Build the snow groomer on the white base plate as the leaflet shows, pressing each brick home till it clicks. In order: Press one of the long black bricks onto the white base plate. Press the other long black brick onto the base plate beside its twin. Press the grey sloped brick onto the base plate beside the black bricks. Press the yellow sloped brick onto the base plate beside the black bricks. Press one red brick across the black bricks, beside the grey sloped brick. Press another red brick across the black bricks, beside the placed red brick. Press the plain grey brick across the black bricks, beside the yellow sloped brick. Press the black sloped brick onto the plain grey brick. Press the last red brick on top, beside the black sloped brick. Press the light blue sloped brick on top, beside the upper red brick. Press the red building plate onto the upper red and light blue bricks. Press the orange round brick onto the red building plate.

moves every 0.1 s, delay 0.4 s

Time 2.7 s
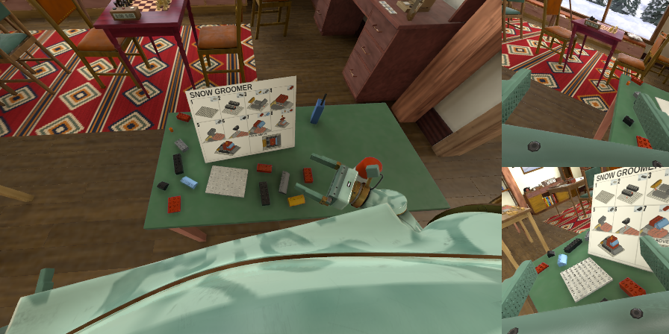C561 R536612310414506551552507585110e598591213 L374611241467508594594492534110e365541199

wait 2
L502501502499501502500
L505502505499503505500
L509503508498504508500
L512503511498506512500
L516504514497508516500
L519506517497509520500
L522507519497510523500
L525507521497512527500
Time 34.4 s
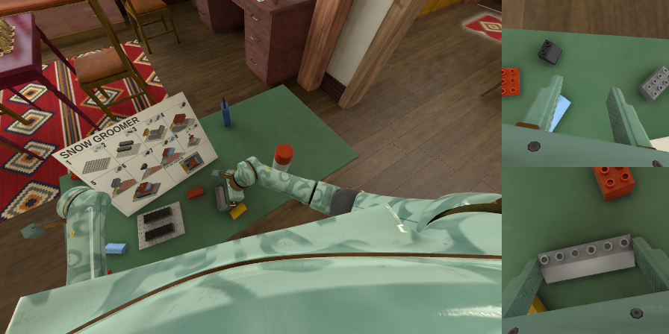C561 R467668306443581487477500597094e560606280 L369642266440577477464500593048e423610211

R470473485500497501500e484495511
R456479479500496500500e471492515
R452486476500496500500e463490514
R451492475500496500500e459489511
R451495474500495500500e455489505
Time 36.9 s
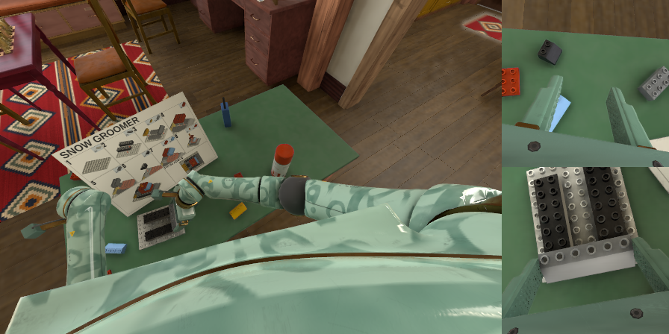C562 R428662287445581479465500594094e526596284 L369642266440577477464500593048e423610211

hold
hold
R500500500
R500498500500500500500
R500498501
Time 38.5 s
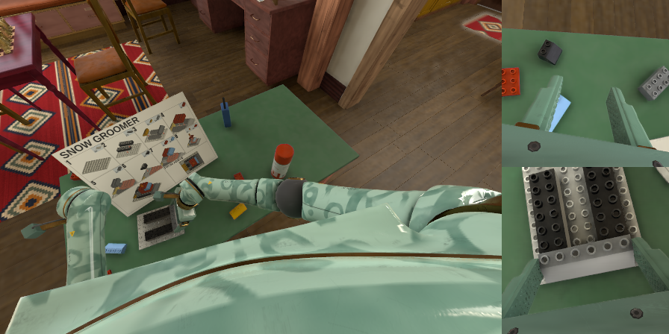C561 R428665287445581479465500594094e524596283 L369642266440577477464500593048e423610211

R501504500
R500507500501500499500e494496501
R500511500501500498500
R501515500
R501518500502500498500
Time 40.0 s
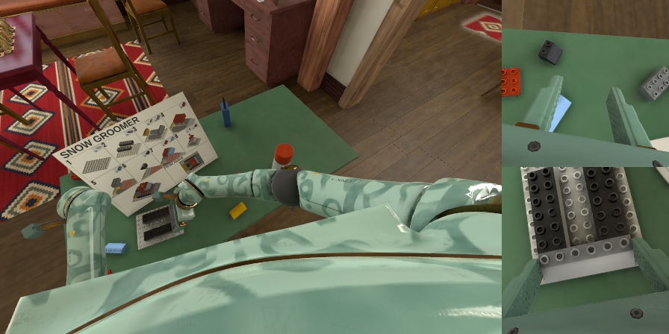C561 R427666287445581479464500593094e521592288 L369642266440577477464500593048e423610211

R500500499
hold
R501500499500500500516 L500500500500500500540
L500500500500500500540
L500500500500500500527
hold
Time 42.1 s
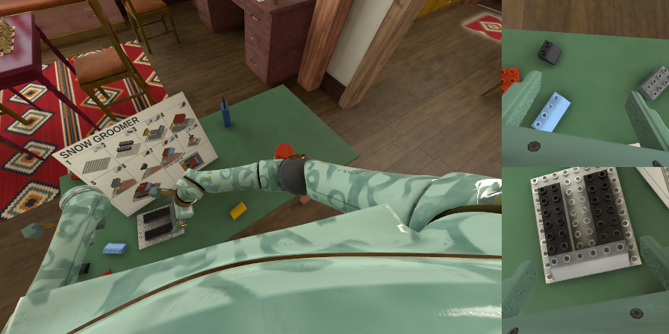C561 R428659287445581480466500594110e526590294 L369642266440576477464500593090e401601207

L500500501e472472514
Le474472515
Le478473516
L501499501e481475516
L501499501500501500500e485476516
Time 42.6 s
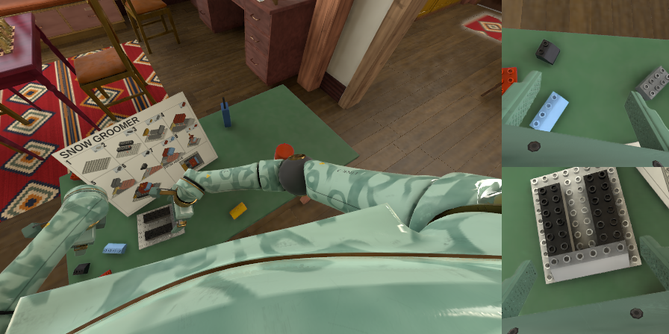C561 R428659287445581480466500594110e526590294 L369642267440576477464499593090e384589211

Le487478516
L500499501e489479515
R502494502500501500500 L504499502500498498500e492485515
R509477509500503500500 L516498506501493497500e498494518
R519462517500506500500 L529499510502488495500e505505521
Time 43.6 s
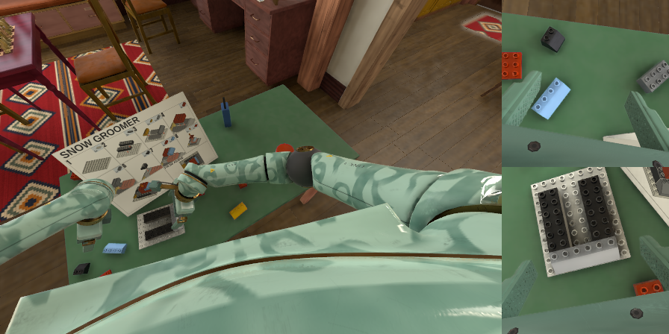C561 R430652290444581481468500595110e533587300 L374642268443578474458500591090e371570228

R540479536499507501500 L537508525504482496500
R541481536500507501500 L537509525504482496500
R541483536500507501500 L537509526504482496500
R541484536500507500500 L537509526504482497500
R541485537500506500500 L538509526504482498500
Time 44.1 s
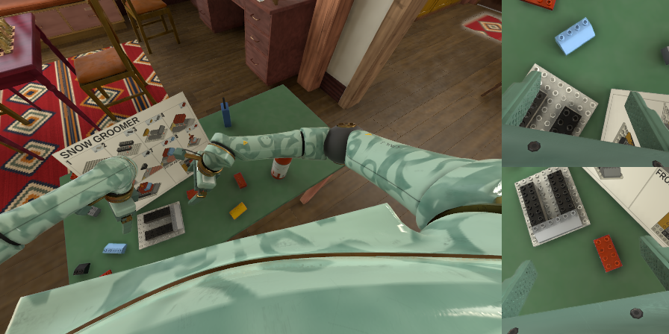C562 R450635308440579489482500598110e555581311 L394645280463585464430500572090e379577243

R541486537500506501500 L539509526504482498500e527512521
R541487536500507501500 L539509526504482498500
R541487537500507501500 L540509524502482499500
R542488537500507501500 L541508524502482500500
R542490537500507501500 L543508523501482500500e536506520
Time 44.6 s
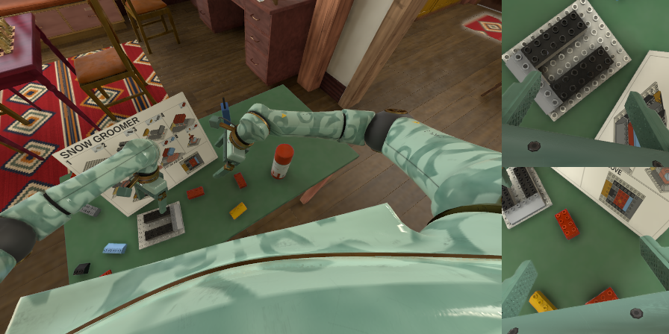C562 R469627325439579496494500600110e575574313 L412650293479589460412500547090e391582257

R542491537500507500500 L544507521501482499500e539506518
R542492537500507500500 L546506518500482499500e539504517
R542492537500507501500 L547505515499482500500
R543495536500507501500 L549504511498482500500
R541496536500506501500 L550501507497482499500
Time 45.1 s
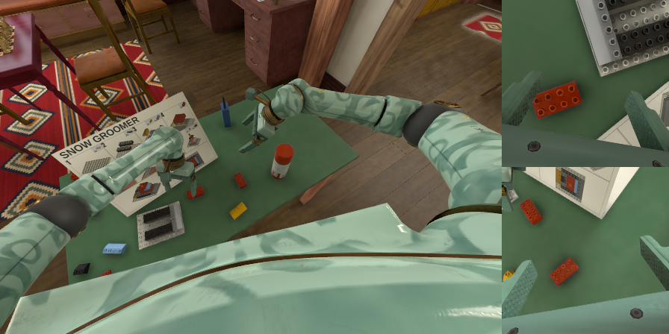C562 R491620345437577504506500600110e591567310 L433655306493591459401500516090e408586269

R536500531501505500500 L549499499497482499500
R528503524501505500500 L548497491496482499500
R515502512 L545495481496482498500
R504500504 L541494473496482497500
L532496465495482496500
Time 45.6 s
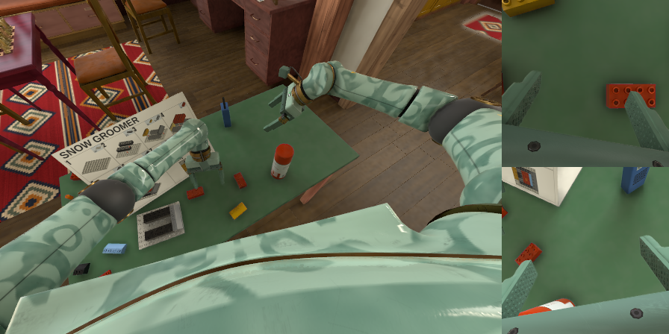C562 R513616364437577511518501598110e599563308 L457658315508589456402500482090e428586277

R499500499 L523500461495483496500
L512507463495485496500
L503511471496488497500
L499508484498493498500
hold
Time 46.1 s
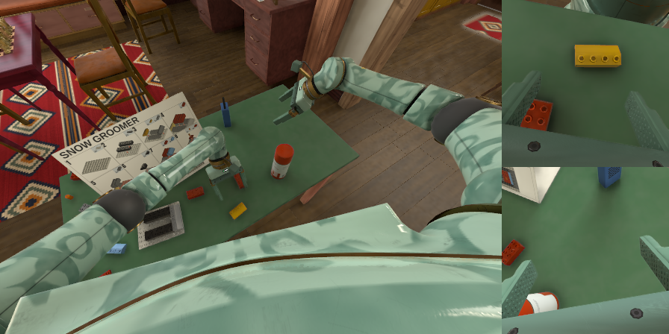C562 R523617373437576515523500597110e600562307 L481656307525586455413500451090e430592271

L500500499
hold
L500502499
L500510498499500500500
L500516497
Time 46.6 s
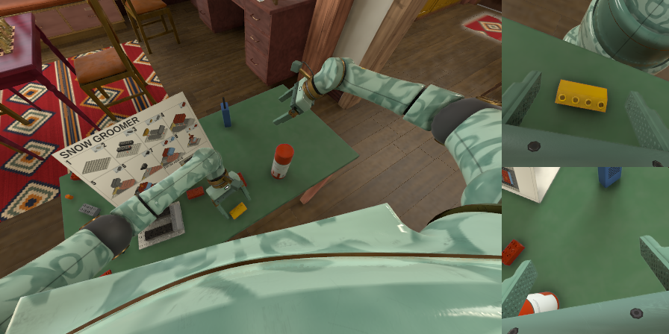C562 R523617373437576515523500597110e600562307 L486659293538582457425500434090e423598261

L500517498
L500515499
L500512499
L500508499
hold
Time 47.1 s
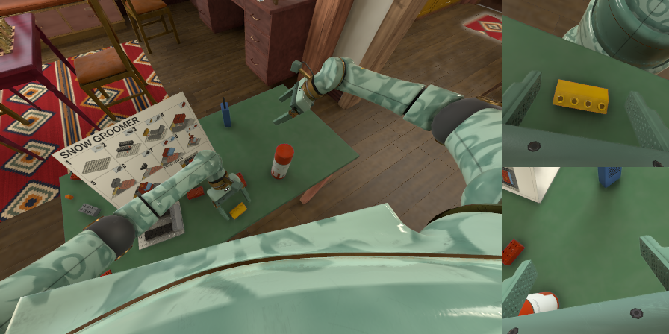C562 R523617373437576515523500597110e600562307 L486663292538581456425500434090e425599261

hold
hold
L500500500500500500460
L500500500500500500460
L500499500500500500460
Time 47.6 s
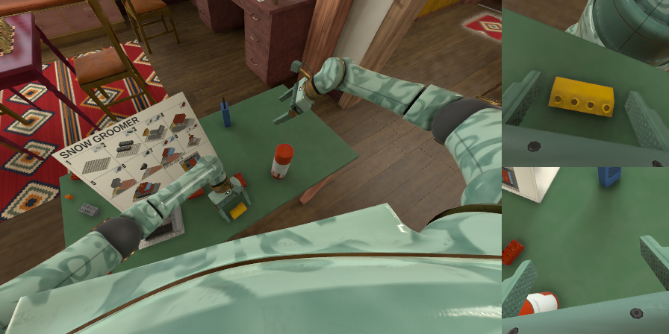C562 R523617373437576515523500597110e600562307 L486668292538581456425500434090e427600260

L500499500500500500490
L500499500500500500490
L498491499501502501490
L495480499502505501500
L488477497503510502500
L479483495504514504500
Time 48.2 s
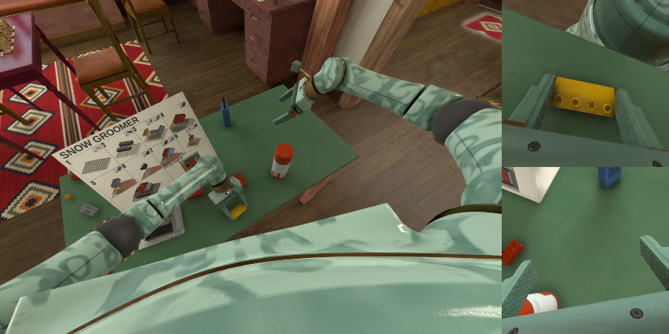C562 R523617373437576515523500597110e600562307 L486668292538581456425500434062e427600260

L473490495505517504500
L471494494505518503500
L470495494506518503500
L470496494506518503500
L469497495505518502500e484497494
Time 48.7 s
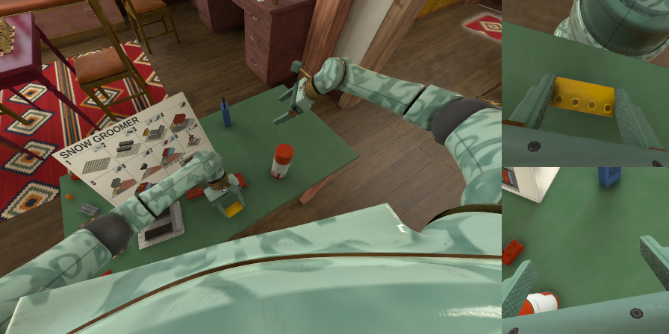C562 R523617373437576515523500597110e600562307 L481661291530584455417500444062e421598261

L469497495504518502500
L470497494504519502500
L470498494504519501500
L469498494504518501500
L469498494503518500500
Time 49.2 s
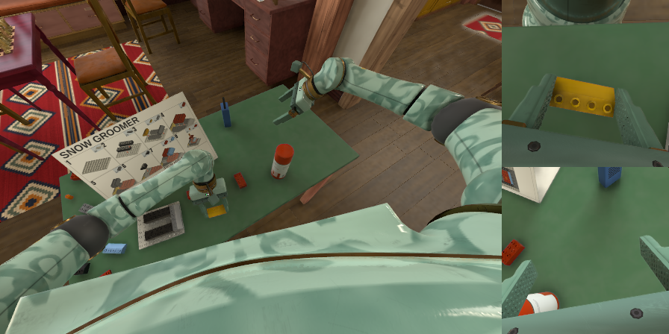C562 R523617373437576515523500597110e600562307 L465658288511590458403500474062e411595260

L469499494502519500500
L469499494501519500500
L469499494500519501500e487497489
L469499494499519501500
L470499494498519501500
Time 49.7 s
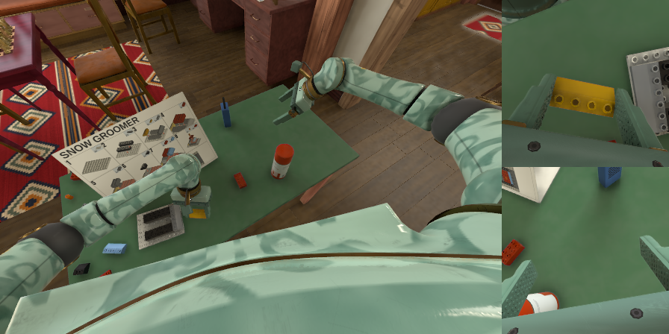C562 R523617373437576515523500597110e600562307 L449657285497593463400500508062e402592255

L469498494498518502500
L469499494498518502500
L469499494497518503500
L470499494496518504500
L469499495496518504500
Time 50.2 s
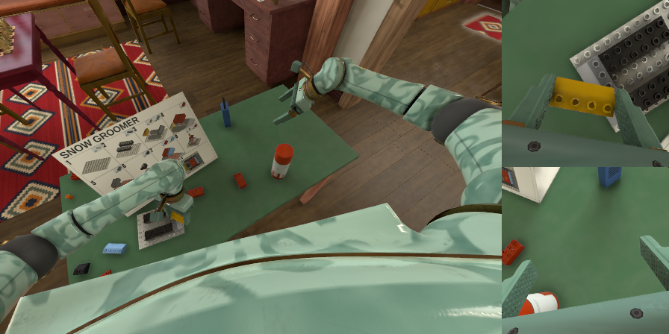C562 R523617373437576515523500597110e600562307 L433656282484593466409500542062e394590250

L469500494496518504500
L470501494496518505500
L470501494497518506500e493498488
L471501495497518506500e493499487
L471503495497518506500
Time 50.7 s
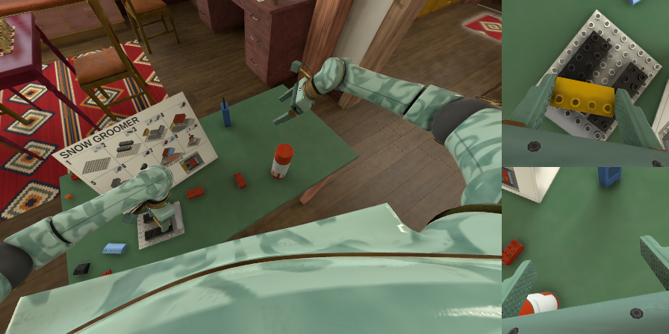C562 R523617373437576515523500597110e600562307 L416656279469590469428499569062e388586245

L472506496497517507500
L480505497498512505500
L491502499
hold
hold
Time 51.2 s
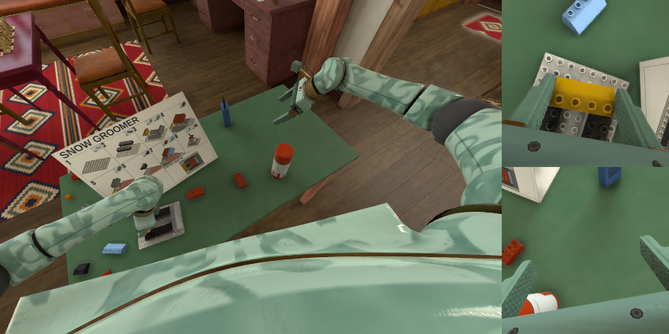C562 R523617373437576515523500597110e600562307 L401656276451584476455499589062e383585239

L501501497
L501503495
L500504496499499500500
L500505498
L501507500500500500500
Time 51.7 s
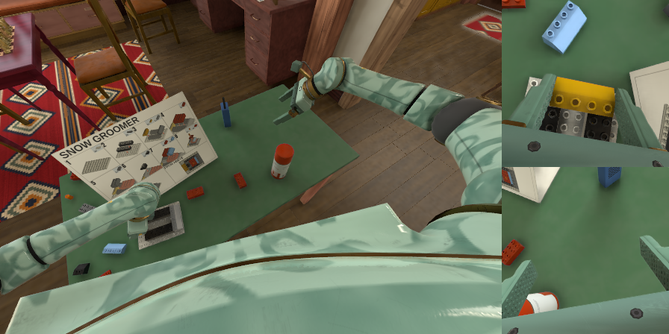C562 R523617373437576515523500597110e600562307 L395658275446582480465499594062e382584237

L501510500
L501510500
L502509500
L502507500
L501506500
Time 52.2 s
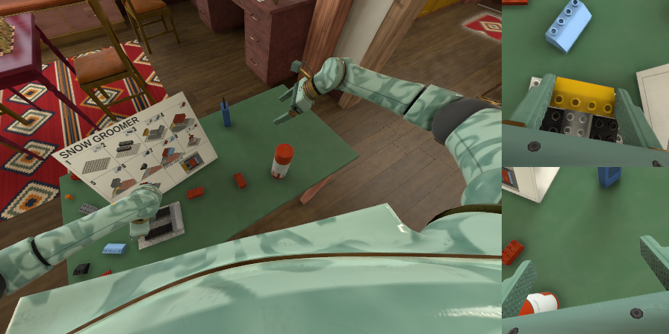C562 R523617373437576515523500597110e600562307 L396661274446581479464500593062e383585237

hold
L500501500
hold
hold
L500504500
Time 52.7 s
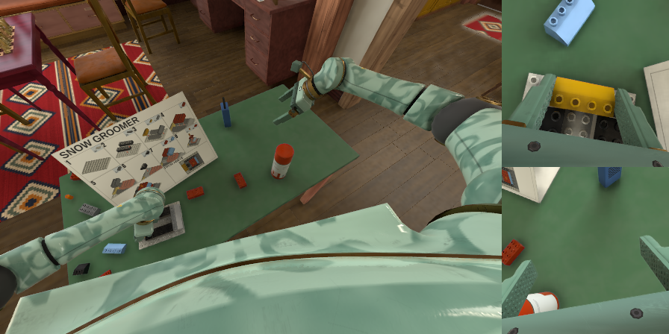C562 R523617373437576515523500597110e600562307 L396665274446581479464500593062e385587237

L500508500501500499500
L499512500501500498500
L499515500
L499516499502500499500
L499517499
L499518498503500497500
L499517499502500496500
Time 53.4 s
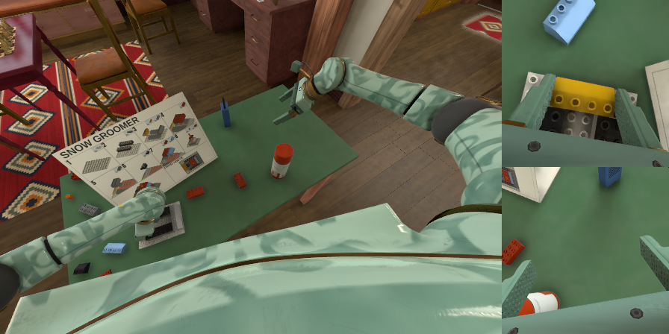C561 R522617373437576515523500597110e599562308 L395666275446581479464501593062e385588238

L498502501500500500500
hold
hold
R501499499
hold
hold
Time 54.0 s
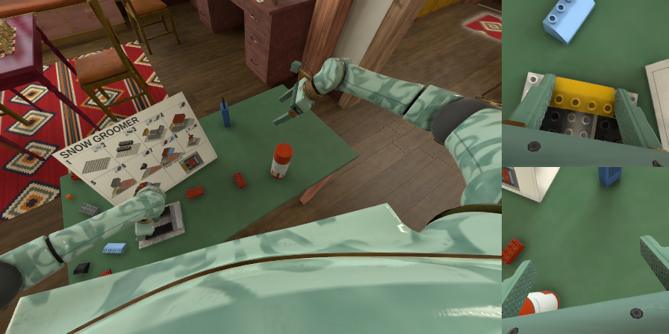C561 R523617373437576515523500597110e599562308 L396666275445581478464501593062e386588239

L500502499500500500518
hold
hold
hold
L501493501500501500500
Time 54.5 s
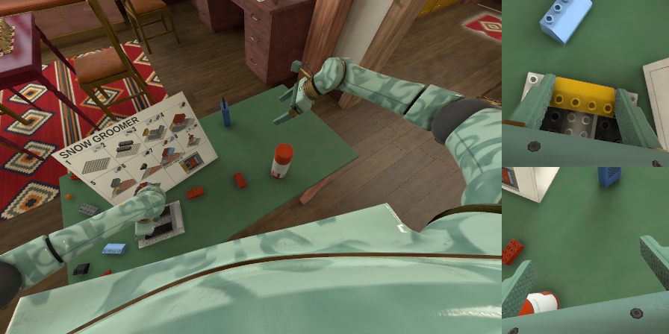C562 R523617373437576515523500597110e600562307 L396666275445581478464501593062e386588239

L503480502500502500500
L511474507500507500500
L525480514500513500500
L537487521500518500500
L542492524500520500500
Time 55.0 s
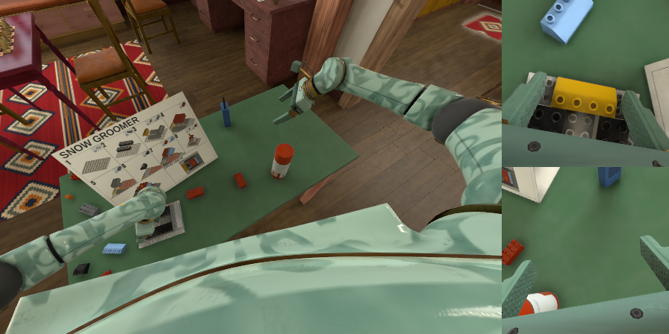C562 R523617373437576515523500597110e600562307 L396666275445581478465501594080e386588238

L542495525500520500500
L541497524500520500500
L542497524501520500500
L543497523501520500500
L543498523500520500500
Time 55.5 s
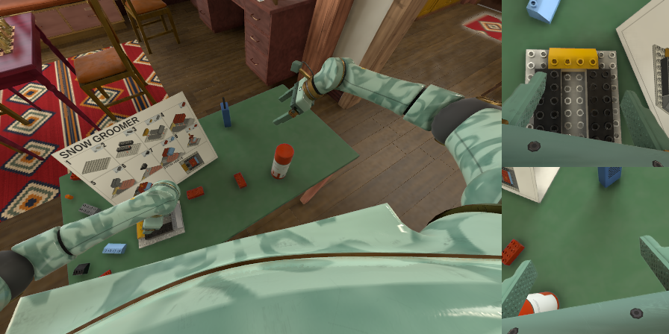C562 R523617373437576515523500597110e600562307 L410657283442581492489501599080e390589244

L543498524500520500500
L543499524501519500500
L543499524501520500500
L543499523500520499500
L544499523500520499500e524492523
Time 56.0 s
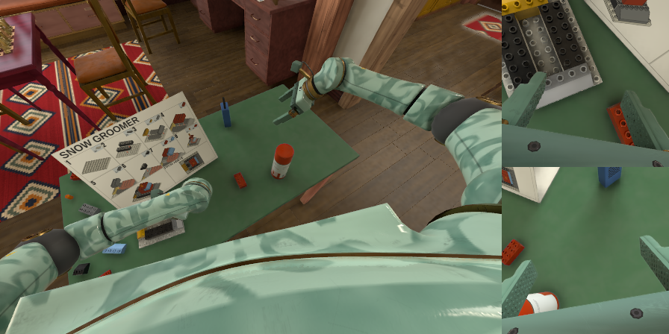C562 R523617373437576515523500597110e600562307 L432656296443581514525501597080e403594254

L544500523500520499500
L544500523500520500500
L544501523500520500500
L544502523501520499500
L543504521501519499500
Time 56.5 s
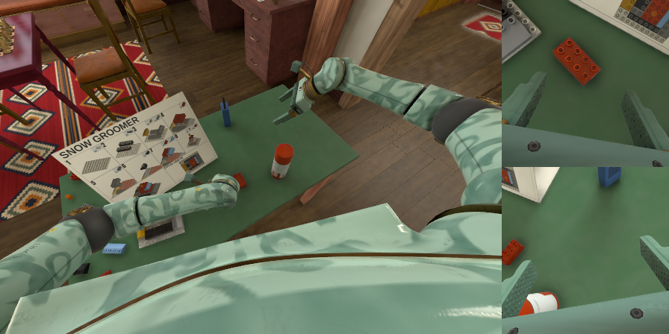C562 R523617373437576515523500597110e600562307 L452656308451581531554501584080e417593266

L540506519500518499500
L530506515500514499500
L515504507500508499500
hold
hold
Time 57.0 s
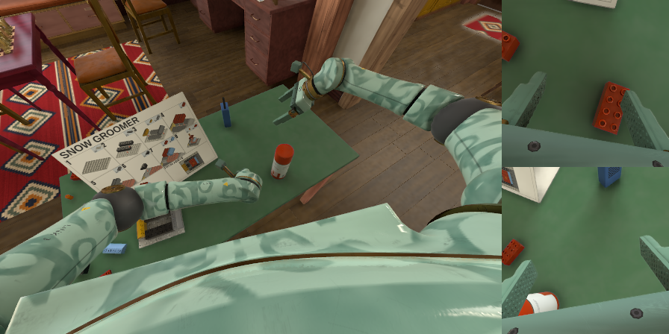C562 R523617373437576515523500597110e600562307 L475657321465581547581501559080e432589275

hold
hold
L499509501500498500478
L499517503
L500520502
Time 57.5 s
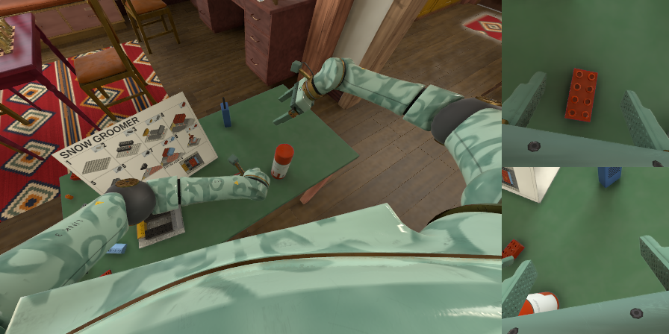C562 R523617373437576515523500597110e600562307 L485659326474581552589500545080e437587277

L500516500
L500512499
L500508499500500499500
L500504499
hold
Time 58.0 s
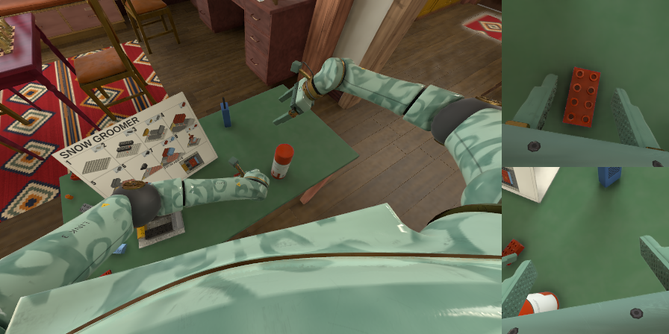C562 R523617373437576515523500597110e600562307 L485665327473581551589501546058e440588276

L500500500
hold
hold
L500499499500500500460
L500499499500500500460
L500500500500500500460
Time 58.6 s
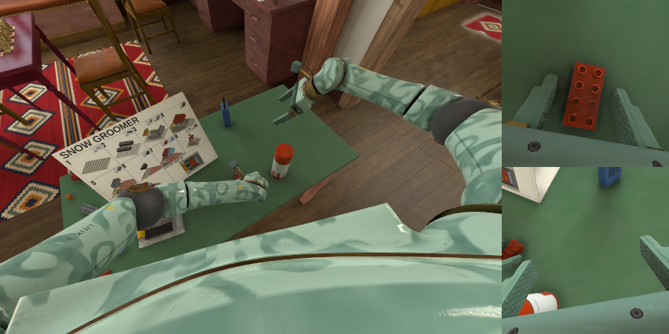C562 R523617373437576515523500597110e600562307 L485669326473582551589500546058e442589275

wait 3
L500499499500500500460
L499499500500500500490
L499497500500500500490
L498487498500500500490e492495505
L493476495
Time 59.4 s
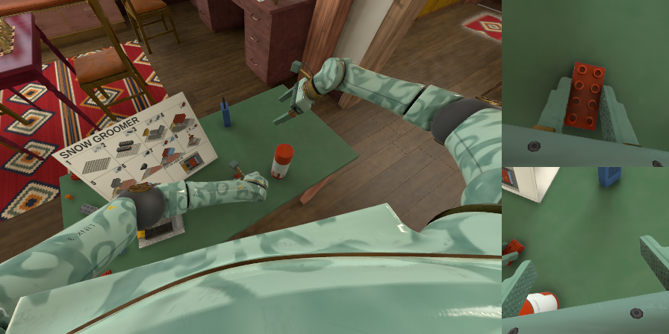C562 R523617373437576515523500597110e600562307 L485669326473582551589500546031e442589275

L479474487501501500500
L463479479500502501500
L454485474500502501500
L453490472
L453494471500502501500e450492485
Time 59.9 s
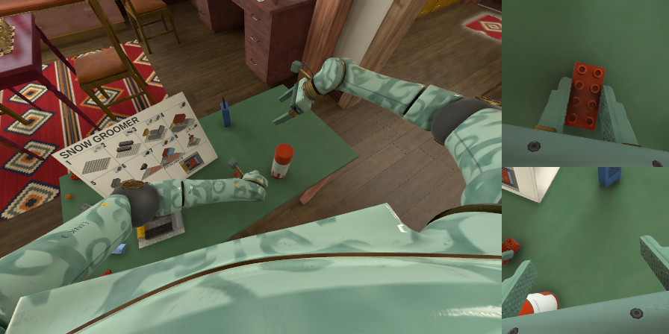C562 R523617373437576515523500597110e600562307 L484666326474582551589500546030e437588276

L452496471e451488483
L451497472500502501500e453487480
L451498471500502500500e455486476
L452499471500502500500e457484474
L452500471500502501500e460482472
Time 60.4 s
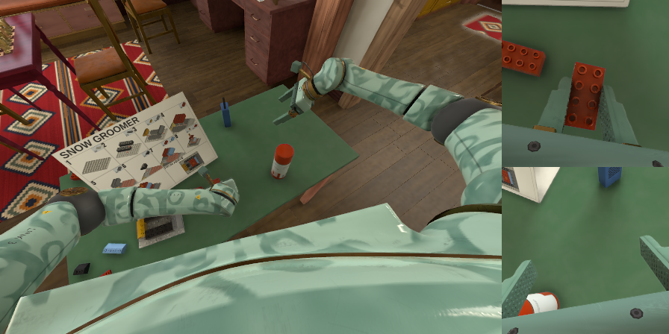C562 R523617373437576515523500597110e600562307 L462656312475581552590500543030e411585271

L453501472500502501500e464480471
L454503472500502501500e467479470
L460506476500502500500
L468509481500502500500
L482506489
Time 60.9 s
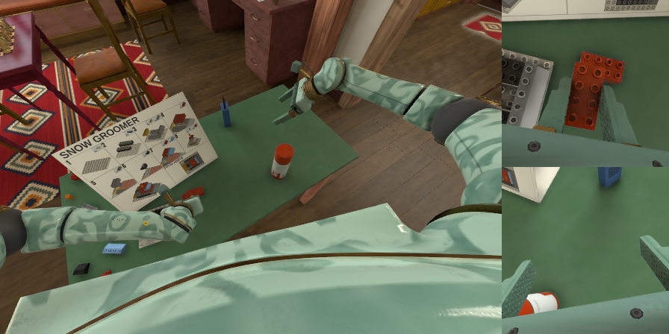C562 R523617373437576515523500597110e600562307 L437655297477581553592500539030e387577258

L494502496
hold
hold
L501502499
L501505499500499500500
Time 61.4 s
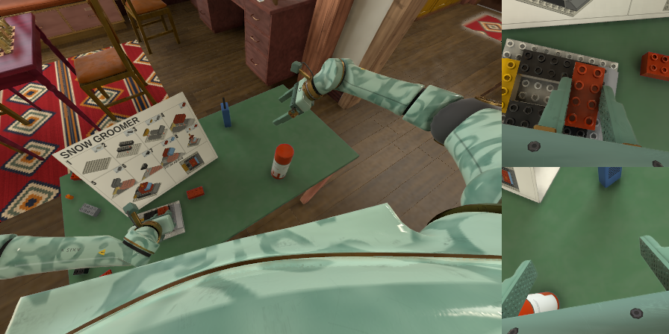C561 R523618373437576515523500597110e600562308 L419658286479581554593500536030e375569246

L501505499
L501505499
L500505499
L500506500
L500504500
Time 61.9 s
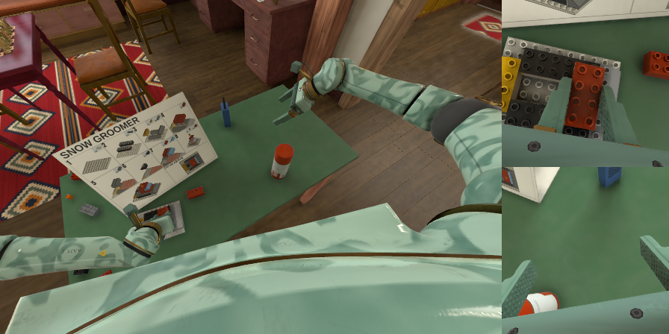C561 R523618373437576515523500597110e600562307 L419659286478581554593501537030e376570246

L500501500500500499500
hold
hold
L500504500499500500500
L500508500
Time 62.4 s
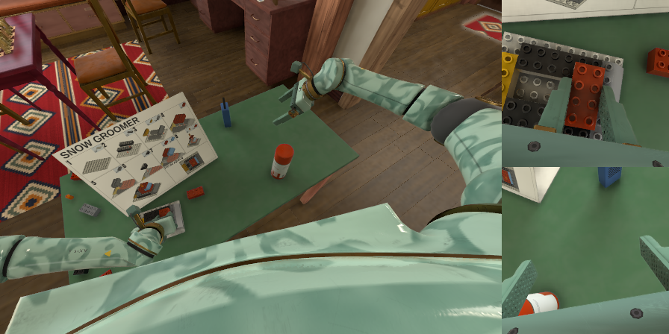C561 R523618373437576515523500597110e600562308 L419661286478581554593501537030e377572246

L500510500
L500511500499500501500
L499512500498500499500
L499511500498500498500
L499507500499500499500
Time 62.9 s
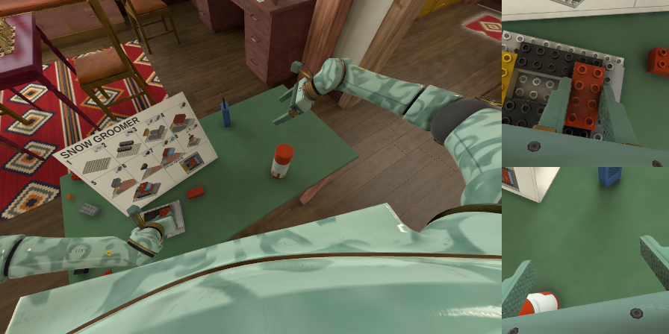C561 R523618373437576515523500597110e599563308 L419662286478581554593500537030e377572247

L499502499500499501500
L499501499
hold
L500501500
hold
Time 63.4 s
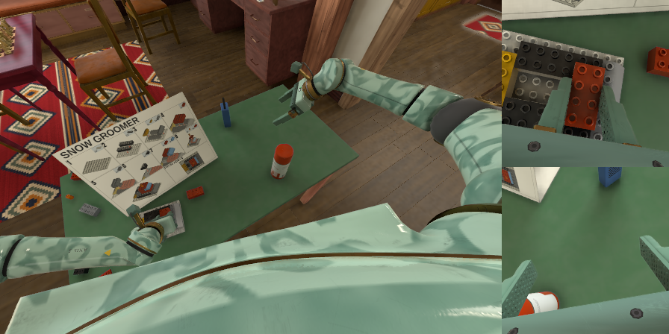C561 R523618373437576515523500597110e599563308 L419662286479582554593500537030e376572246

hold
L500504500500500500500
L500508500499500499500
L500511500
L499514500
L499514500
